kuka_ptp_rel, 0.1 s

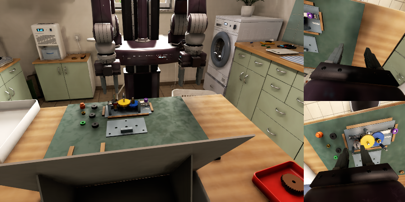R joints 0 8 35 118 1 19 -1, 339 -186 117, 1 0 -100, -1 100 0, 37. L joints -9 13 26 113 0 29 9, 379 137 148, 0 0 -100, 0 100 0, 65. Torso joints 792. Base. Camera 1026 -135 444, -86 15 -49, 17 99 1

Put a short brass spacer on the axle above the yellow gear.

R: PTP_REL {A1 4.03, A2 0.87, A3 0.31, A4 -0.58, A5 -0.03, A6 -0.62, A7 -4.00}
R: GRIP(33.7)
L: PTP_REL {A1 0.02, A2 -0.05, A3 0.01, A4 0.06, A5 0.02, A6 -0.04, A7 -0.04}
